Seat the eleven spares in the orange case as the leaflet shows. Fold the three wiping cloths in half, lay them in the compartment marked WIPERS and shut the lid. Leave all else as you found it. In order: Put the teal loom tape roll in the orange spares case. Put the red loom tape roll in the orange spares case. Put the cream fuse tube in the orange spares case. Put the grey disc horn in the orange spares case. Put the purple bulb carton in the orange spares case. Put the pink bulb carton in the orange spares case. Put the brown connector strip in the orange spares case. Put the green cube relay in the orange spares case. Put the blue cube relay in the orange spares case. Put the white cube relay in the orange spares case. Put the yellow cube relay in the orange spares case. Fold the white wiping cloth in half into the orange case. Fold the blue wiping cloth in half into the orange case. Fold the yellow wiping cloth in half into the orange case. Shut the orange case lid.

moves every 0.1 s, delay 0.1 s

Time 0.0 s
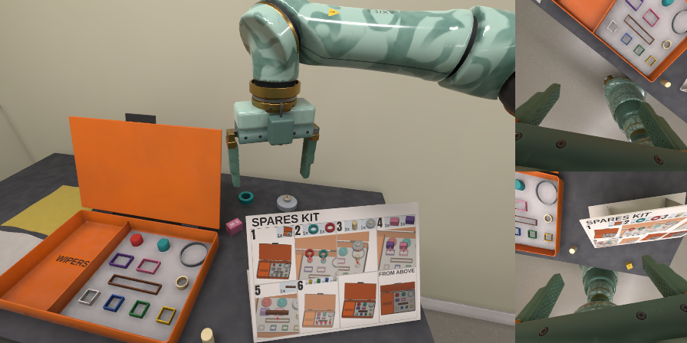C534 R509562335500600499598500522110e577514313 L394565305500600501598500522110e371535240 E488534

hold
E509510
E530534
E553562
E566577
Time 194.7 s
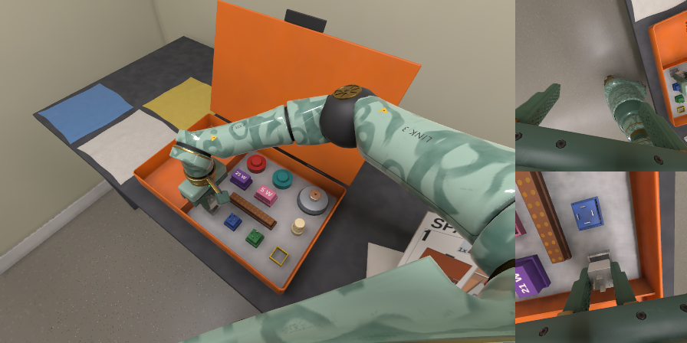C554 R472647327500600500439500420027e539565321 L388558299500600501595500530110e371521230 E483554

hold
R500500499
R500501499
R499503499
R499504500
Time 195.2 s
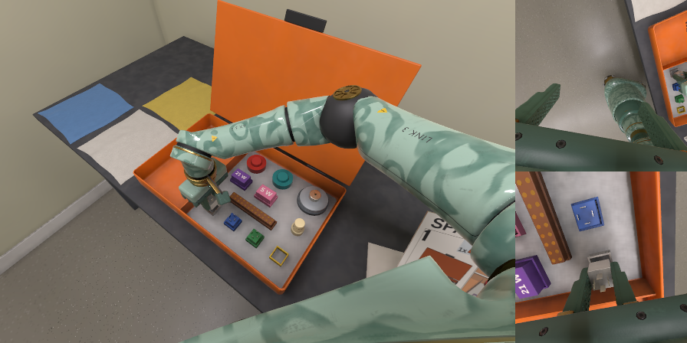C555 R472647327500600500439500420027e539565321 L388558299500600500595500530110e371521230 E483554

R500504500
R500503499
R500503499500499500500
R500504500
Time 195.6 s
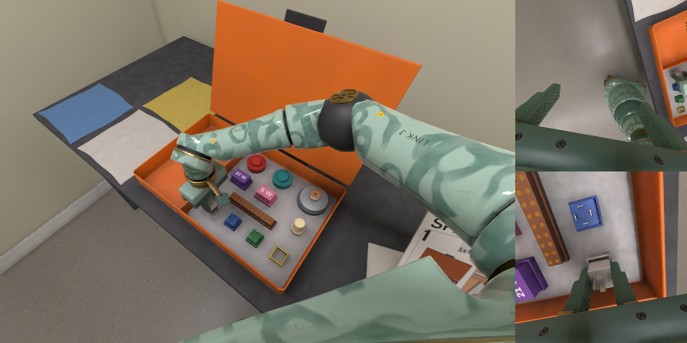C555 R472649327500600500440500420027e538566321 L388558299500600500595500530110e371521230 E483554

R500504500
R500503499
R501503499
R501504500
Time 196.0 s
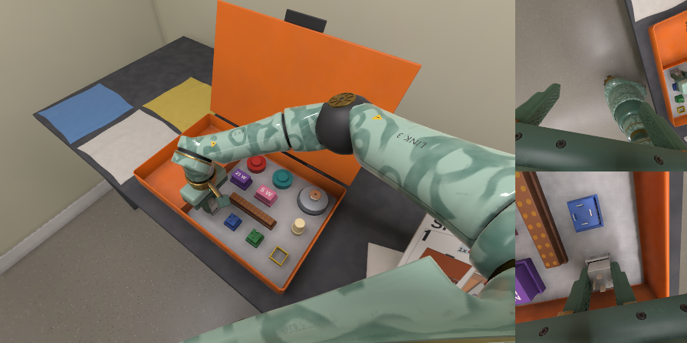C555 R472651327500600500440500420027e538567320 L388558299500600500595500530110e371521230 E483554

R500504500
R500503499
R500503499
R500499500
hold
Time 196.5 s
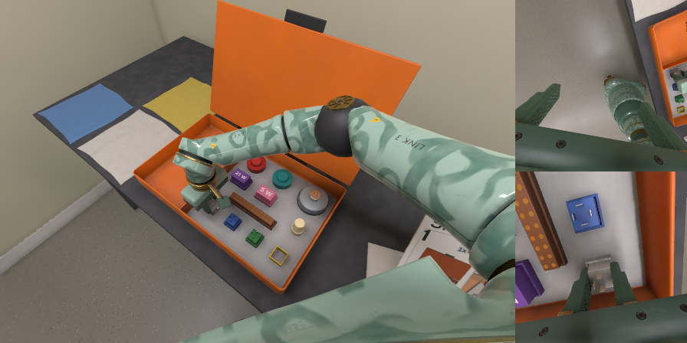C554 R472653327500600500440500420027e537568320 L388558299500600501595500530110e371521230 E483554

R500500500
hold
hold
hold
R500500499500500500513
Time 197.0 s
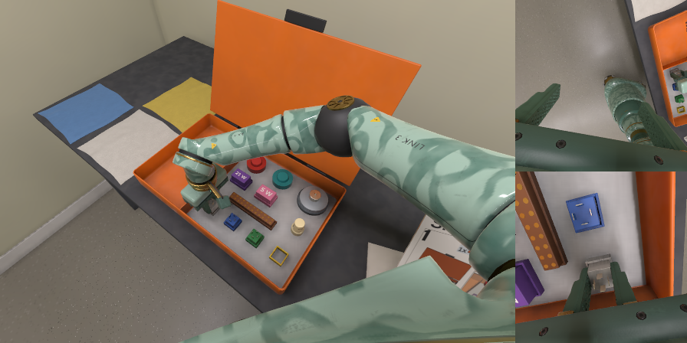C554 R472653327500600500440500420027e537568320 L388558299500600501595500530110e371521230 E483554

hold
hold
hold
hold
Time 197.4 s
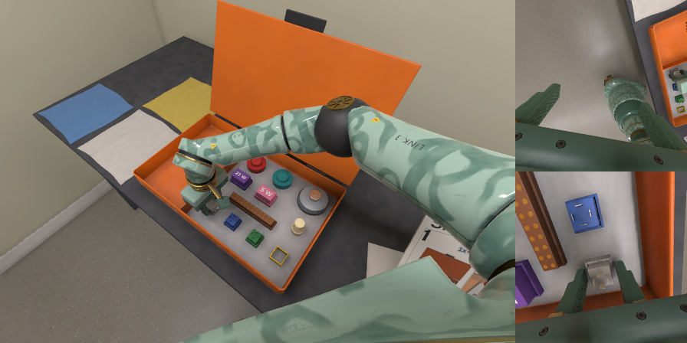C555 R472653327500600500440500420040e537568319 L388558299500600500595500530110e371521230 E483554

hold
R501493500
R501485500
R500477499
R501472498
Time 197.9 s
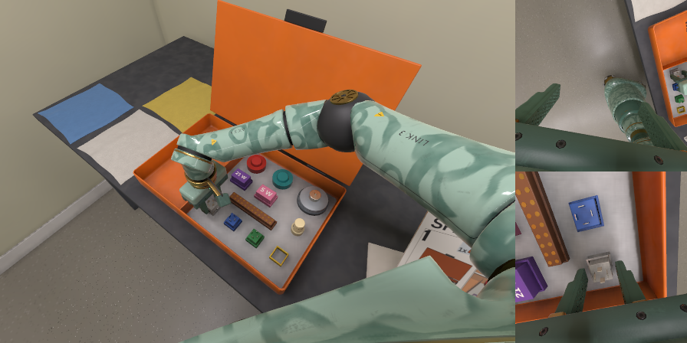C555 R472648327500600500440500420040e538566320 L388558299500600500595500530110e371521230 E483554

R504471496500497500500
R506472493500492500500
R507477492500488499500
R507483490499485499500
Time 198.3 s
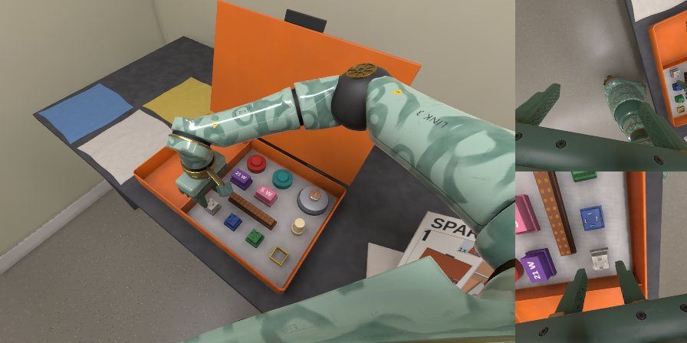C555 R473636325500600500447500415040e542558324 L388558299500600500595500530110e371521230 E483554

R508486489499484500500
R508486489500484500500
R509486489500484500500
R509486488500484500500
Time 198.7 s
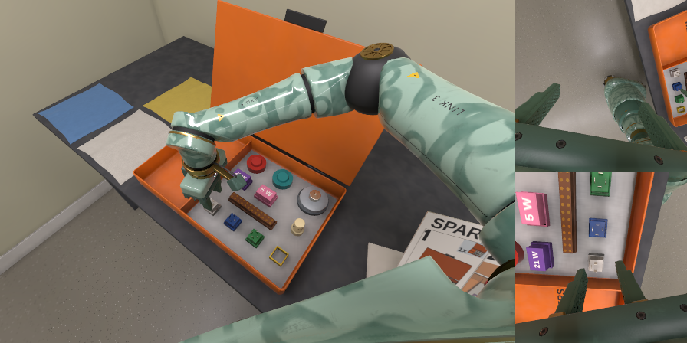C555 R477629320500600500469500405040e545552326 L388558299500600500595500530110e371521230 E483554

R509487488500484499500
R509486489500484499500
R509486488499484500500
R509487488499485500500
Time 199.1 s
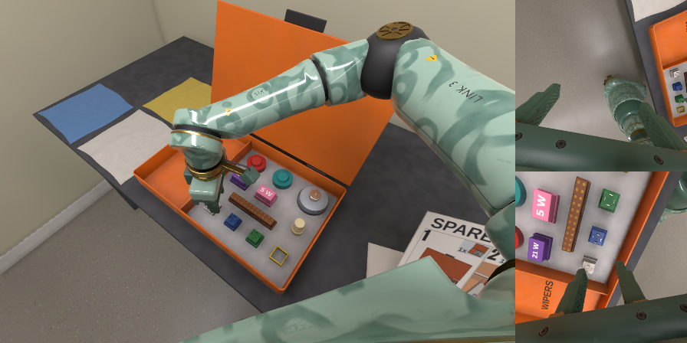C555 R481623315500600500494500400040e548546328 L388558299500600500595500530110e371521230 E483554

R508488490500487500500
R506490491500489500500
R504493494500491500500
R503495496500494499500
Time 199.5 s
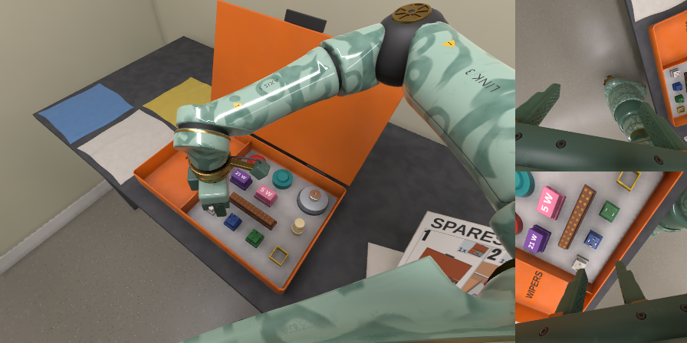C554 R484618311500600500513500401040e551542329 L388558299500600500595500530110e371521230 E483554

R502497498
R501499499500499500500
hold
hold
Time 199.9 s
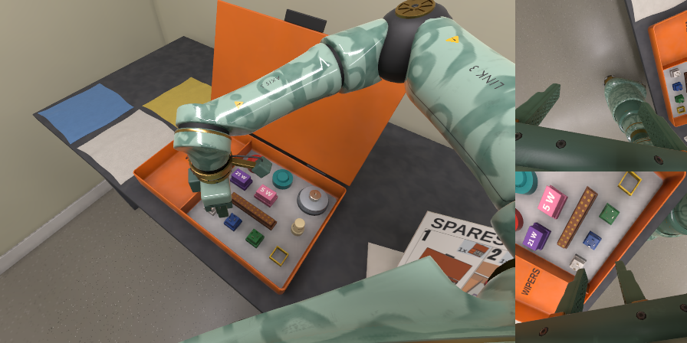C555 R485618311500600500518500402040e551540329 L388558299500600500595500530110e371521230 E483554

B500501497
B498503489
B496506478
R500499499 B494509467
B492513456
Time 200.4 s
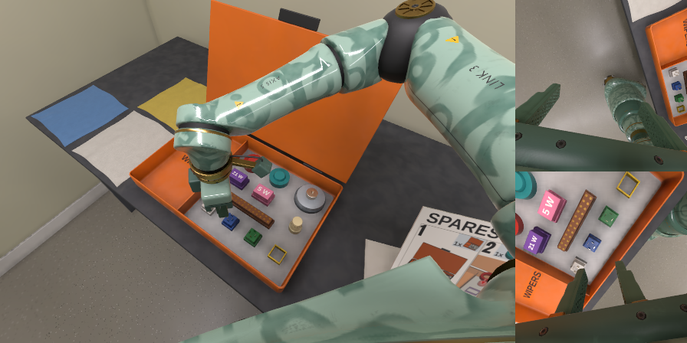C555 R485618311500600500517500402040e551540328 L388558299500600500595500530110e371521230 E483554

B491515447
B490517439
B489519432
B488521428
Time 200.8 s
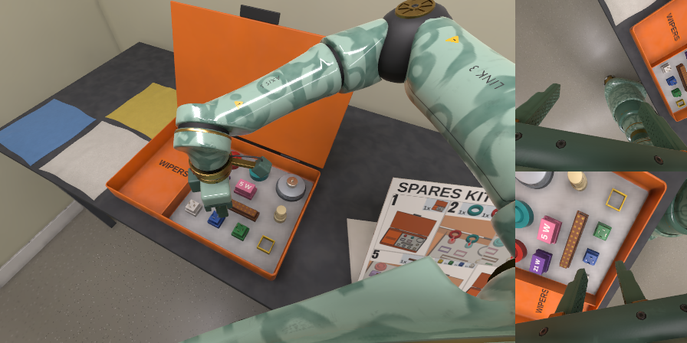C554 R485618311500600500517500402040e551540329 L388558299500600500595500530110e371521230 E483554

B488522425
B488522424
B488522425
B489521428
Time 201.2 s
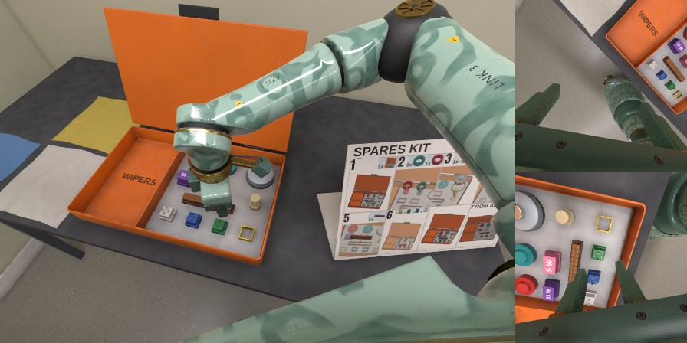C554 R485617311500600500517500402040e551540329 L388558299500600500595500530110e371521230 E483554

B489519433
B490517439
B491515446
B493513455
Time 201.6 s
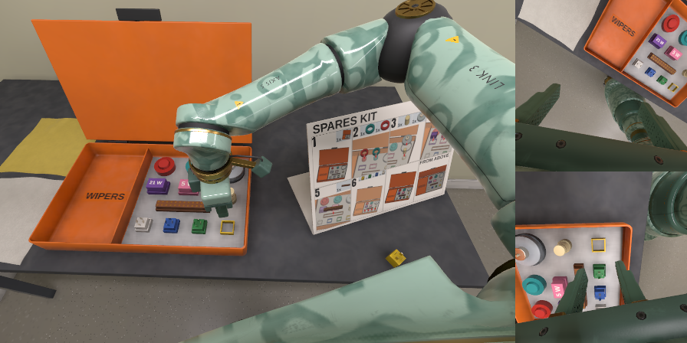C554 R485618311500600500517500402040e551540329 L388558299500600500595500530110e371521230 E483554

B494510466
B496506477
B498503488
hold
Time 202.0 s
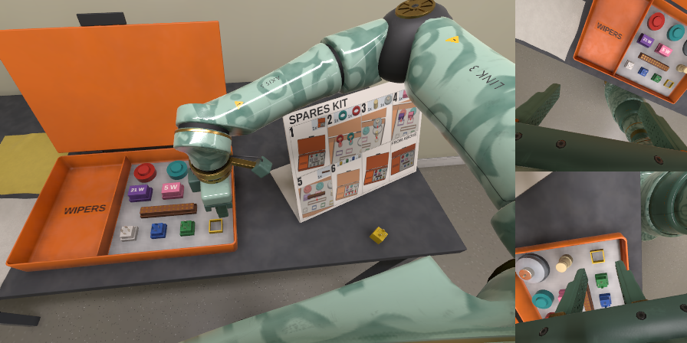C554 R485618311500600500517500402040e552540329 L388559299500600500595500530110e372521230 E483554

hold
hold
hold
hold
